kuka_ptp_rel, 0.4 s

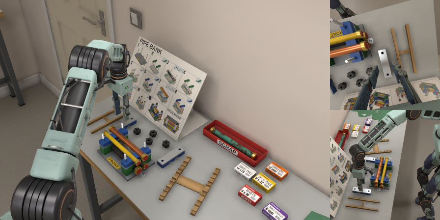R joints -30 59 8 61 -7 61 42, 564 357 80, -2 0 -100, 9 100 0, 44. Torso joints 426. Base. Camera -139 -493 974, 59 51 -63, 66 -75 0

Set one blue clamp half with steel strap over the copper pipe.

PTP_REL {A1 -0.49, A2 0.91, A3 -0.71, A4 0.61, A5 -0.08, A6 -1.94, A7 1.92}
